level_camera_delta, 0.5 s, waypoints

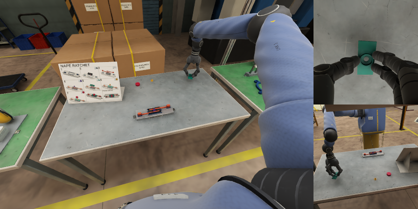R 303 556 915, 1 100 -1, 99 -1 -17, 24, tips 0 -24 176, 15 23 178, -15 23 178. Base. Camera 621, 0 72 70, 100 0 0

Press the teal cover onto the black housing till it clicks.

R437457421498523500485t500507498i500496499m500494499 B500500500
